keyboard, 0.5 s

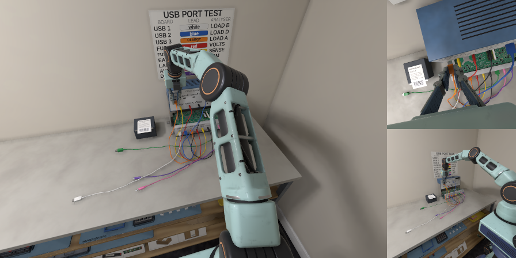R -97 482 771, -8 95 30, 97 0 24, 15. Base. Camera 1555, 0 67 74, 100 0 0

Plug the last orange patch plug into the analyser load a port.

> r1 w3 x15
